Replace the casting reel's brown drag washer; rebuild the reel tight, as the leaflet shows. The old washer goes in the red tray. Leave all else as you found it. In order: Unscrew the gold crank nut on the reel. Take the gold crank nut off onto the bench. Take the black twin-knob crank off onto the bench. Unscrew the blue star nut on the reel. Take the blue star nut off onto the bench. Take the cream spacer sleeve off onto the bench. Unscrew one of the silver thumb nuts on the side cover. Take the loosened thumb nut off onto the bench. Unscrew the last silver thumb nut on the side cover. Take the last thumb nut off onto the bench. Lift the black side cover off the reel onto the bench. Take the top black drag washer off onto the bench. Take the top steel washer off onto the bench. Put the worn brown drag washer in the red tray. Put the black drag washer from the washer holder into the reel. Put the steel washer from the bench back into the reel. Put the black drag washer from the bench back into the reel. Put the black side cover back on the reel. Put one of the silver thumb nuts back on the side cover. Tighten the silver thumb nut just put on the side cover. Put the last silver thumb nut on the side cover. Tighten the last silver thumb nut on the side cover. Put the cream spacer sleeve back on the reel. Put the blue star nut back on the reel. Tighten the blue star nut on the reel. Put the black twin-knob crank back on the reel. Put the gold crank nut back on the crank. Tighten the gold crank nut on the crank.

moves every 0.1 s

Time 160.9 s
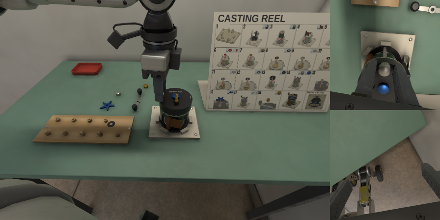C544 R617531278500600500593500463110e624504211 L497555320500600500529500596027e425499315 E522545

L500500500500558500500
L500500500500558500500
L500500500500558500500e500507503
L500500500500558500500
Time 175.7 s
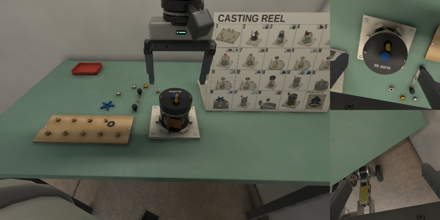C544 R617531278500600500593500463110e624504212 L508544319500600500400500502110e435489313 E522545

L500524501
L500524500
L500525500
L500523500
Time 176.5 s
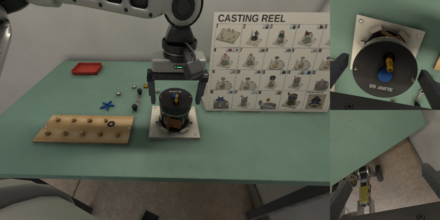C544 R617531278500600500593500463110e624504212 L508561319500600500400500502110e436496317 E522545

hold
L500500500500500500473
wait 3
L500500500500500500492
hold
hold
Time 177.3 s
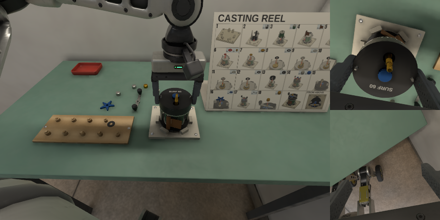C544 R617531278500600500593500463110e624504212 L508561319500600500400500502089e436496317 E522545

L500497500
L500494500
hold
hold
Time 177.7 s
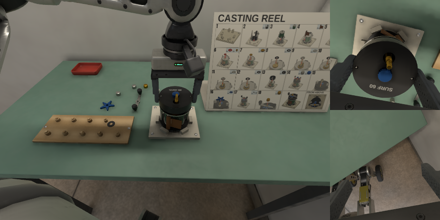C544 R617531278500600500593500463110e624504212 L507559319500600500400500502089e436495316 E522545

hold
L500488500e501492496
L500476500
L500470500
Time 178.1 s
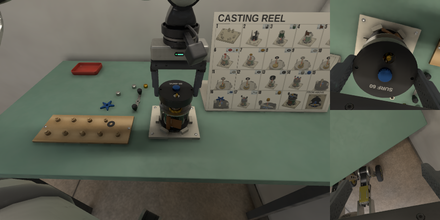C544 R617531278500600500593500463110e624504212 L508552319500600500400500502089e436493315 E522545

L502471499
L509476495
L519484489
L534494481e534489498
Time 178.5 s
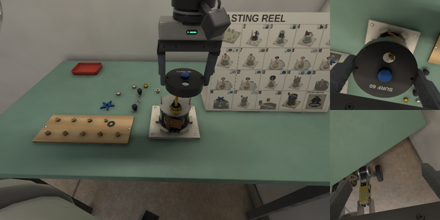C544 R617531278500600500593500463110e624504212 L512544317500600500400500502089e440489314 E522545

L545503474e546490497
L548514472e550497498
L546525473e549504498
L541536477
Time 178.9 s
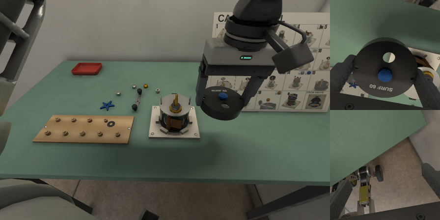C544 R617531278500600500593500463110e624504212 L534551304500600500400500502089e460487312 E522545

L535544481
L525551486
L517554490e526523502
L509548495e518520502
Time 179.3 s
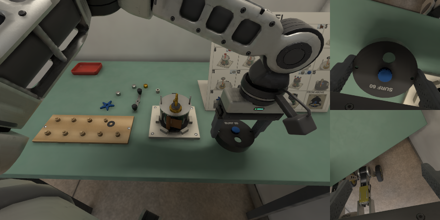C544 R617531278500600500593500463110e624504211 L544573298500600500400500502089e476495313 E522545

L503538498500500500500e511517503
L500524500e507511502
L500513501
L500505500
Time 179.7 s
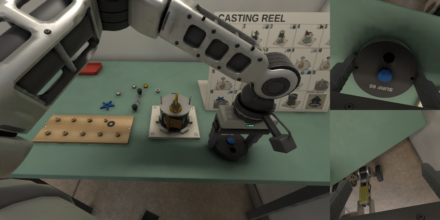C544 R617531278500600500593500463110e624504212 L545582298500600500400500502089e479501314 E522545

L500502500500500500521
hold
hold
hold
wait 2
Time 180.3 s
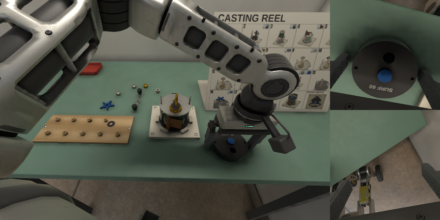C544 R617531278500600500593500463110e624504212 L544583298500600500400500502110e479501314 E522545

L500490500
L499478500
L498468501
L495463502500500500460
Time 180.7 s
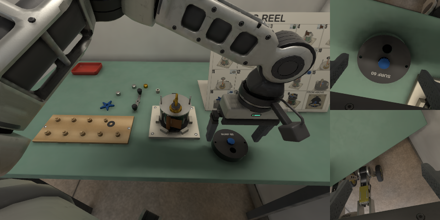C544 R617531278500600500593500463110e624504212 L544572299500600500400500502109e477497313 E522545

L488458505500500500460
L479455509500500500460e472477498
L470458512500500500461
L464464515
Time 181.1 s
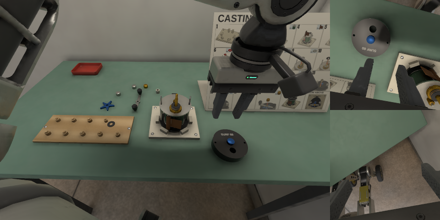C544 R617531278500600500593500463110e624504212 L533554303500600500400500502031e465489313 E522545

L459473518
L455480519
L455487518e454499499
L459495517e459502497
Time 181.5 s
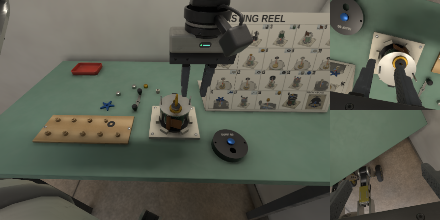C544 R617531278500600500593500463110e624504211 L514546311501600500400501502031e444487313 E522545

L471503512
L483507507
L493505503
L498502501
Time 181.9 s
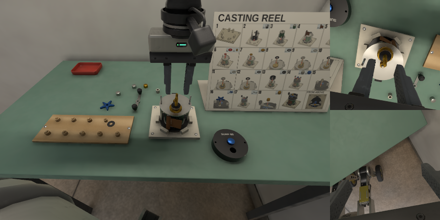C544 R617531278500600500593500463110e624504212 L507548314500600500400500502031e435489313 E522545

hold
hold
L500509500500500500486
L500518500
L500521500
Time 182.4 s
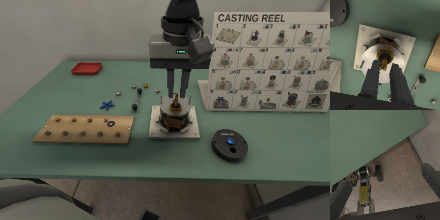C544 R617531278500600500593500463110e624504212 L507552314500600500400500502017e435490314 E522545

L501519500
L500515500
L500509500
hold
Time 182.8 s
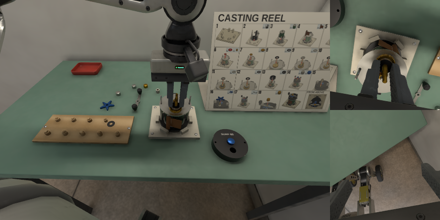C544 R617531278500600500593500463110e624504212 L507558314500600500400500502017e436493315 E522545

L500501500
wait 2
L500500500
L500499500500500500514
L500498500
hold
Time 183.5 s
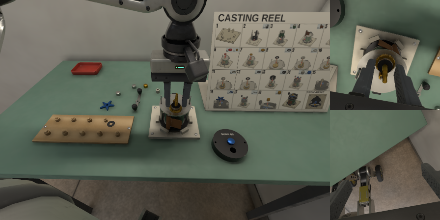C544 R617531278500600500593500463110e624504212 L507558314500600500400500502031e436493315 E522545

hold
hold
L500502500
L500503500
L500503500
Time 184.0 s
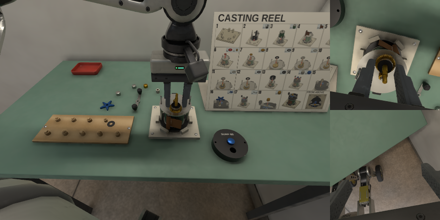C544 R617531278500600500593500463110e624504212 L507558314500600500400500502031e436493315 E522545

hold
hold
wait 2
L500499501501500500500
hold
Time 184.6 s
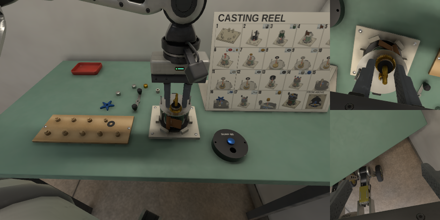C544 R617531278500600500593500463110e624504212 L508558314500600501400500502031e436493315 E522545

L500500500
hold
hold
L500500499499500500500
L500500499498500500500
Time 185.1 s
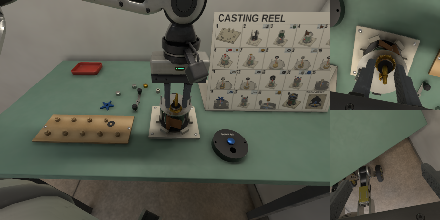C544 R617531278500600500593500463110e624504212 L508558314500600500400500502031e436493315 E522545

hold
hold
hold
L500500500500500500482
hold
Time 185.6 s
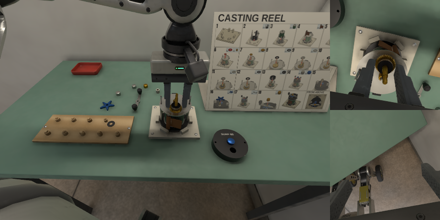C544 R617531278500600500593500463110e624504212 L508558314500600499400500502031e436493316 E522545

hold
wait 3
L500499500
L500497500
L500496500
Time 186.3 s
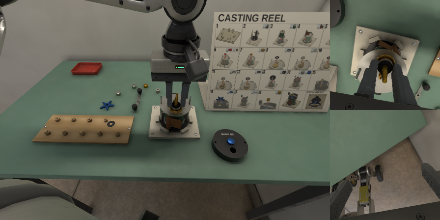C544 R617531278500600500593500463110e624504212 L507557314500600499400500502023e436493315 E522545

L500496500
hold
L500499500
hold
hold
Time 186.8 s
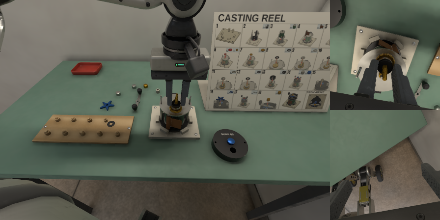C544 R617531278500600500593500463110e624504212 L507557314500600499400500502023e436493315 E522545

L500490500e500494497
L500480500e499490495
L501476499e500490494
L502478496e502491495
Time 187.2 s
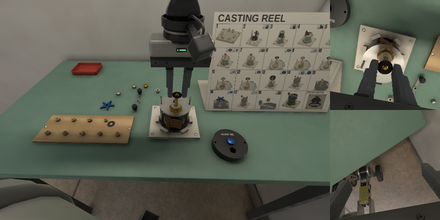C544 R617531278500600500593500463110e624504212 L508548313500600499400500502023e436490313 E522545

L507486486e507491496
L512496476e514491497
L516508469e519493499
L517518467e523496500
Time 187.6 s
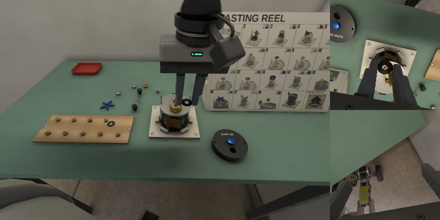C544 R616531278500600500593500463110e624504212 L513549302500600500400500502023e441486312 E522545

L515527469e524500502
L513532473
L511537478
L509540483
